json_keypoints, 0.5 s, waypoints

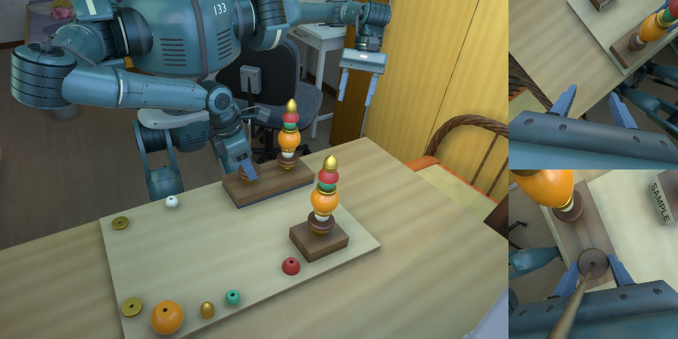R 338 30 873, 6 33 -94, 98 -18 0, 54. L 306 357 969, 27 -32 -91, -77 -64 0, 60. Base. Camera 958 -255 1404, -71 34 -62, 44 90 0
{"right": {"points": [330.0, -10.0, 985.9, 301.0, 36.5, 872.8, 374.0, 23.4, 873.1]}, "left": {"points": [273.3, 396.0, 1077.5, 274.9, 331.4, 968.8, 336.4, 382.8, 968.7]}, "base": [0.0, 0.0, 0.000]}

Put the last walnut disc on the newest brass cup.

{"right": {"points": [329.9, -9.9, 985.9, 295.6, 37.6, 872.8, 379.5, 22.4, 873.1]}, "left": {"points": [272.8, 397.0, 1076.8, 274.4, 332.4, 968.0, 336.0, 383.7, 967.9]}, "base": [-0.3, 0.0, 0.000]}
